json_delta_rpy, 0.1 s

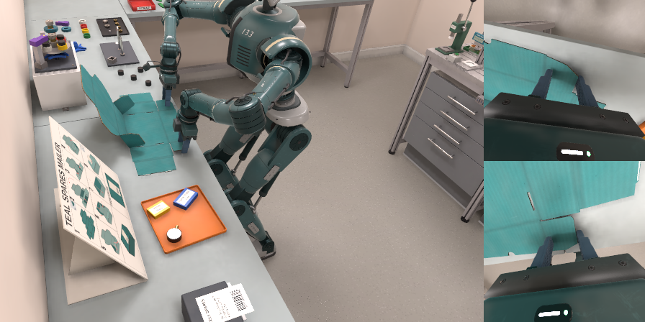R 365 -151 20, 14 15 -98, -1 -99 -15, 46. L 371 148 19, 12 -14 -98, 2 99 -14, 46. Base. Camera 641 1271 915, -32 -70 -64, -93 35 8

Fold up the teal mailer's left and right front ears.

{"right": {"position": {"x": -0.2, "y": 3.0, "z": 3.6}, "rotation": {"roll": -0.6, "pitch": -0.2, "yaw": -0.1}, "grip": 0.41}, "left": {"position": {"x": 0.2, "y": -1.8, "z": 2.9}, "rotation": {"roll": 0.6, "pitch": -0.2, "yaw": -0.5}, "grip": 0.41}}
